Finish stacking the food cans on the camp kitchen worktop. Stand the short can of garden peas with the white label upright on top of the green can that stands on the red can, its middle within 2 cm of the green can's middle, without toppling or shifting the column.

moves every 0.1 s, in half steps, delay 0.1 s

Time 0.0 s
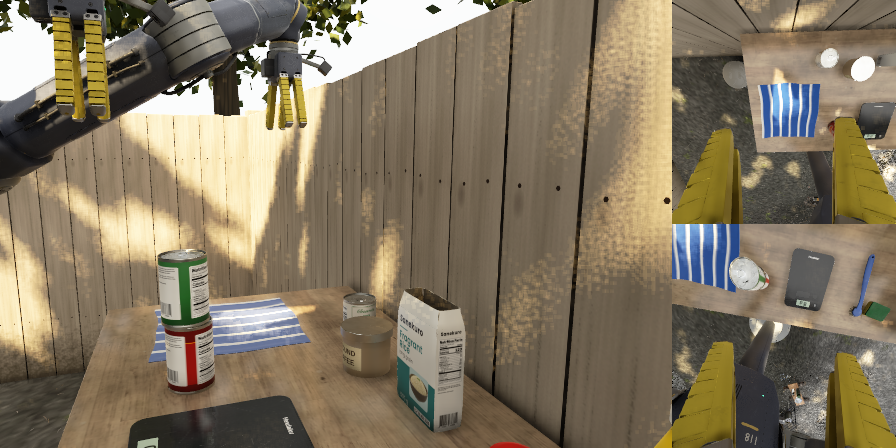C509 R427490394500600500540500409110e441453312 L473488515500600500541500409110e445458439

hold
R508504509501498497500 L500500514500498500500
R520512521506496494500 L500500538500494500500
R540522541508494490500 L500502561500490500500
R559534557509492488500 L501502570500488500500
R571542569509490485500 L501500570500488500500
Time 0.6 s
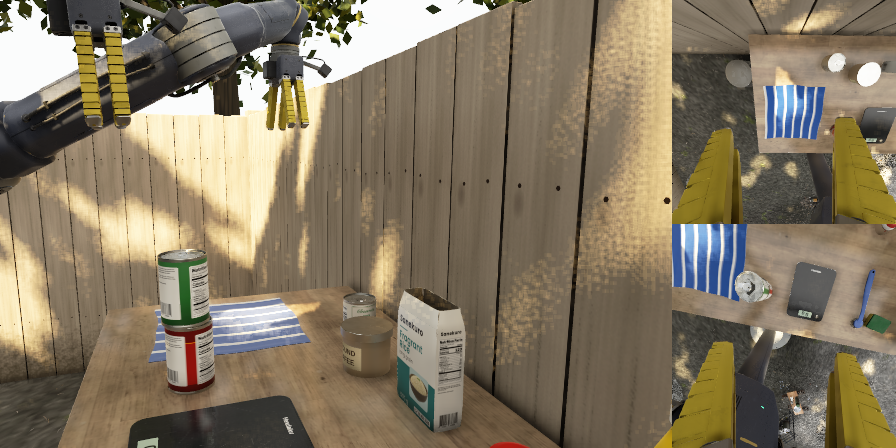C509 R432493400505600504543502410110e442454314 L473488524500600500545500411110e446458445

R574544574511490484500 L501500563500488500500
R577546575513490483500 L501500544
R578548576514488482500e525550541
R578550576516488481500
R577550575515488479500
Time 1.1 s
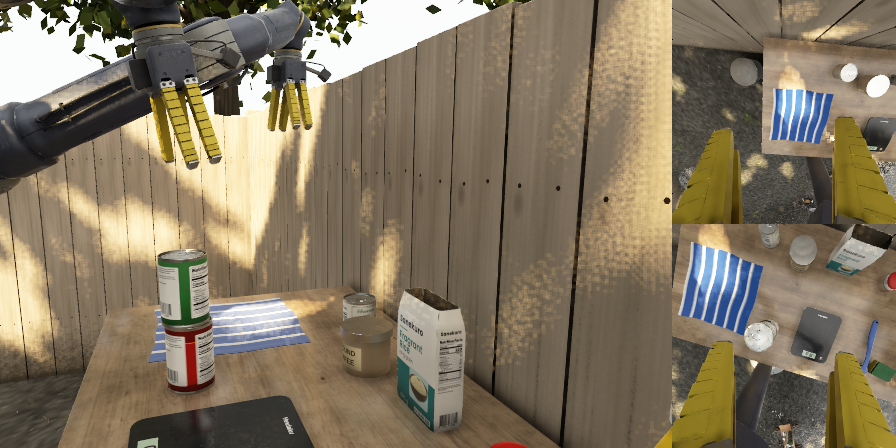C509 R452505420517597515553504415110e448463325 L473488535500600500551500414110e446459459

R575550576515488479500
R575552576517486478500
R577554575517486478500e520568532 L500500500
R576554573517486478500e517572534
R574556574515488479500e515572535
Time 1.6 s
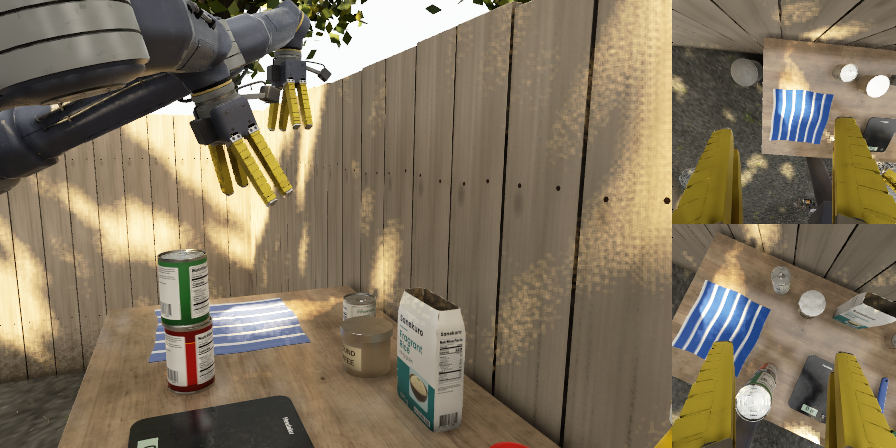C509 R471519440531590531563505422110e453477335 L473488535500600500551500414110e447459459

R573558572515488479500
R573560572515488479500e508560535
R572562570516488481500e503552536
R568564568514490482500e501544539
R567568566513490483500e499548543
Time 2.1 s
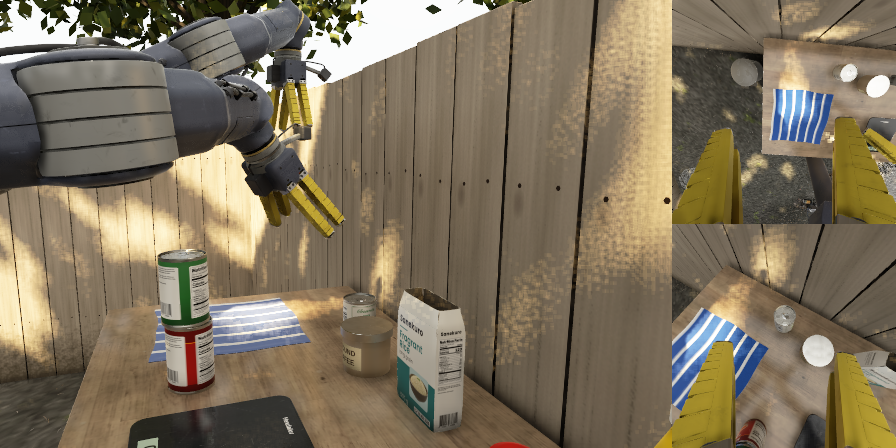C509 R490534459541579545572503430110e455493345 L473488535500600500551500414110e447459459

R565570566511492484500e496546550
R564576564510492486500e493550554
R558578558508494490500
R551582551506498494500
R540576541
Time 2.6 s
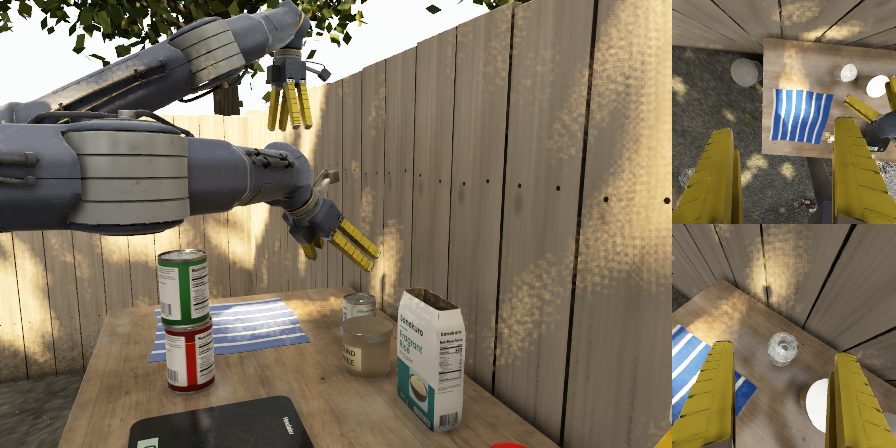C509 R506554475545571554576500435110e453506359 L473488535500600500551500414110e447459459

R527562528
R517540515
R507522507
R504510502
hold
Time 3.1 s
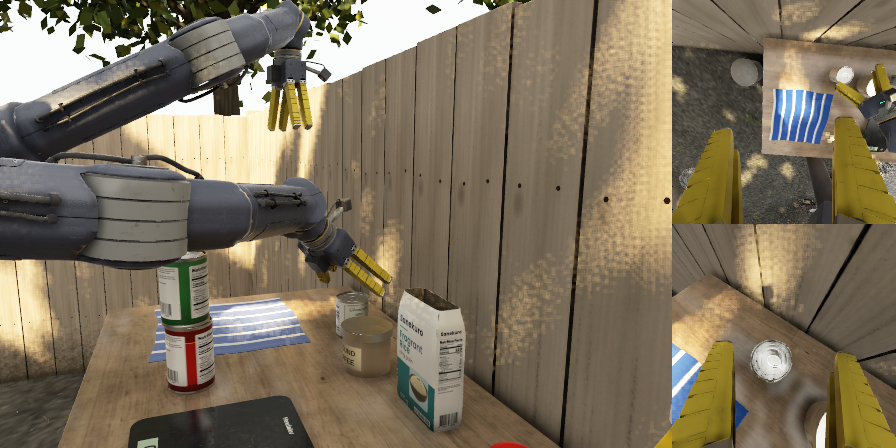C509 R511566481546570555576500435110e450516369 L473488535500600500551500414110e447459459

hold
R498498501500498500500
R489498505500494500500
R477496512500488500500
R463492521500484500500
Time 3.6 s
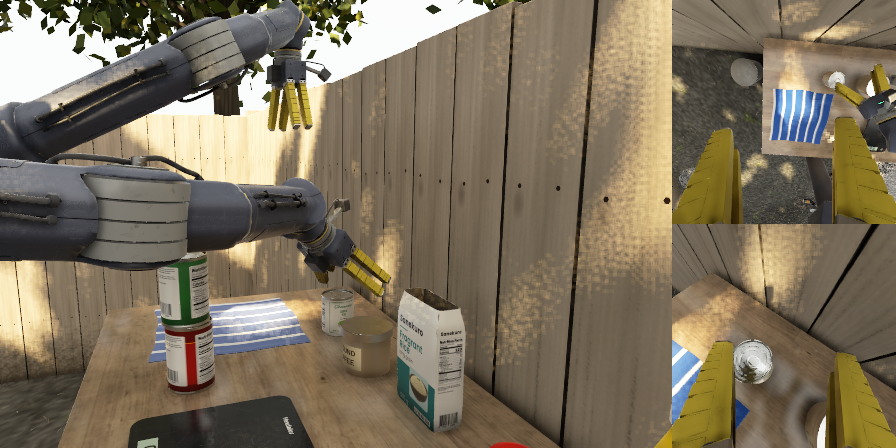C509 R510565481545570556578500437110e450516369 L473488535500600500551500414110e447459459

R457488525499482498500
R458494524499482498500e501484502
R468504520500484500500e499490503
R482510513501490502500
R494510506501496502500
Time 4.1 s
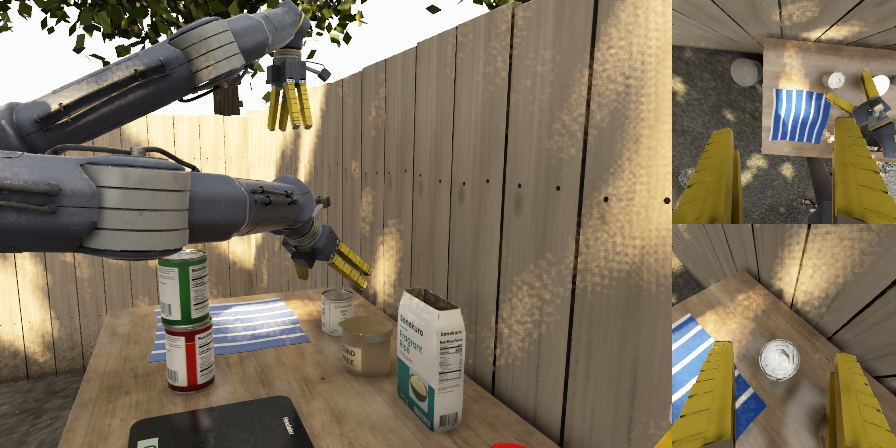C509 R500565487537570562586499450110e450514369 L473488535500600500551500414110e447459459

R499504503500498500500
hold
R500500500
hold
R500504500
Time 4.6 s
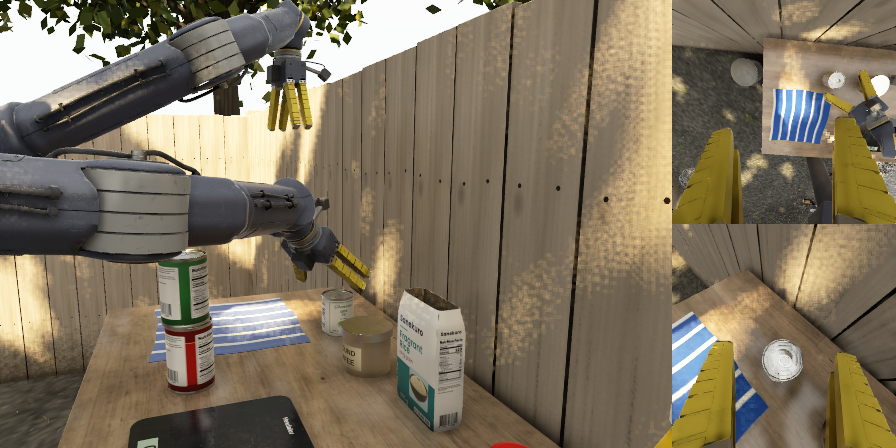C509 R500565487536570562587500451110e450515370 L473488535500600500551500414110e447459459

R502514503
R505530508
R510548513
R511560514501502502490
R510560515
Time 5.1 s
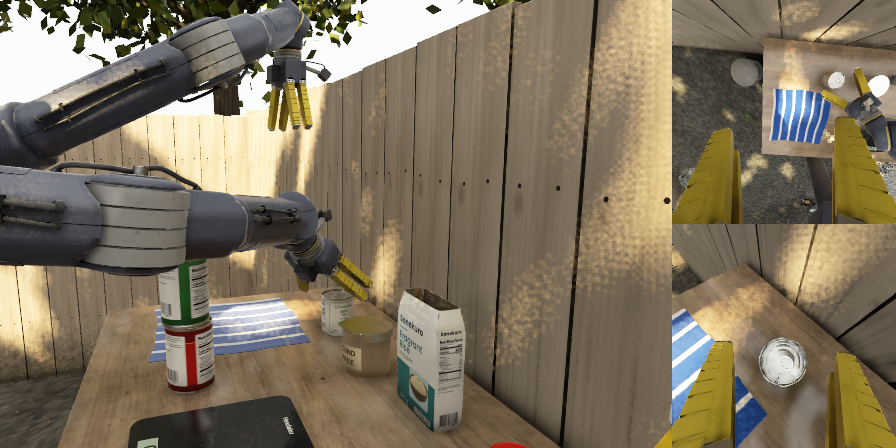C509 R501573489535570562587500451110e448519373 L473488535500600500551500414110e447459459

R507550515502500499460e485524528
R506536510501500497460e489504524
R506524506500500500460e493496519
R502512503500500500460
R501504502500500500460
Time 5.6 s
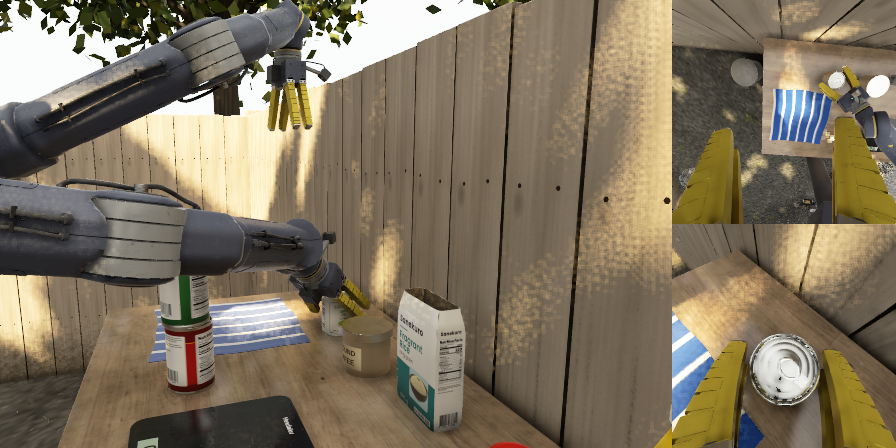C509 R503583492535569563587500450081e445524379 L473488535500600500551500414110e447459459

R500500500500500500472
hold
hold
R497482495
R493460488
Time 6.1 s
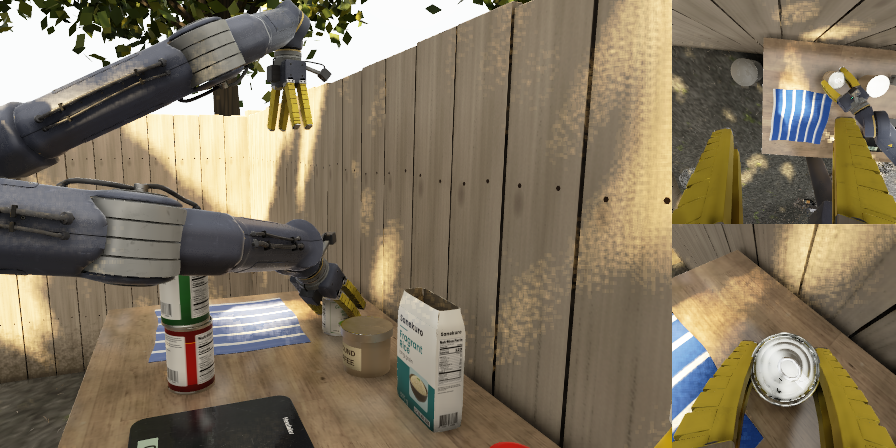C509 R503583492536569563587500450065e445524380 L473488535500600500551500414110e447459459

R487428480
R483406473
R478394469
R473390465
R467392462498500501500
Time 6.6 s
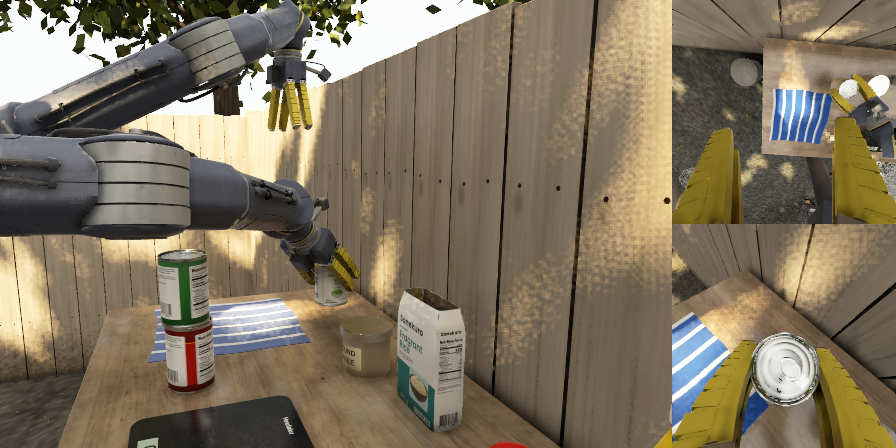C509 R499563486536569563587500450065e450509369 L473488535500600500551500414110e446459459

R460396459
R451402455
R445408449e505430436
R437418445
R431428439
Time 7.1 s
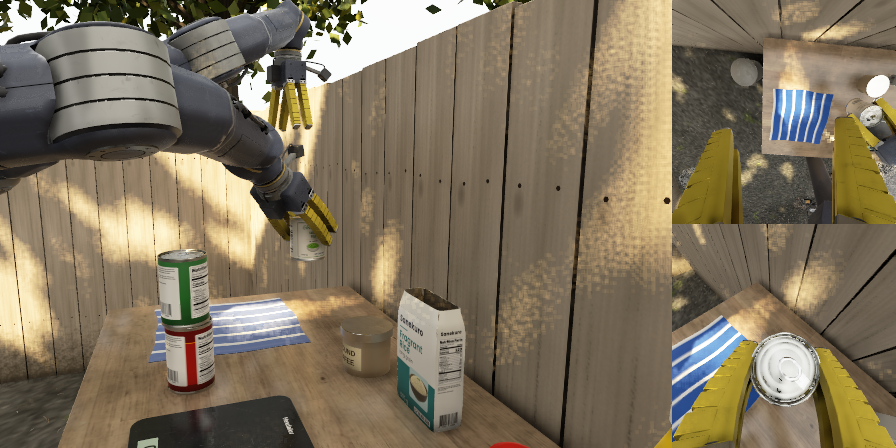C509 R487537474536570562586500450065e453488354 L473488535500600500551500414110e446459459

R425438436
R420448432
R416458430
R415466428
R412476427
